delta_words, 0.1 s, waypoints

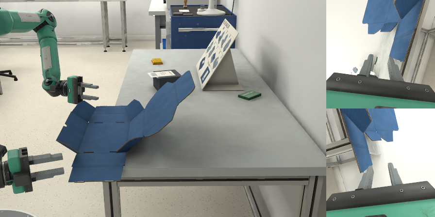R -284 511 883, 93 1 35, 5 -99 -9, 36. L -282 509 1458, 93 1 -37, -6 99 -10, 36. Base. Camera 1349, 0 37 93, 100 1 0

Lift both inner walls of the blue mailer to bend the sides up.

R left 8 down 51 near 4 tipnear 5 ccw 20 tipright 4 L left 8 down 51 away 3 tipaway 4 cw 20 tipright 4 B500500500
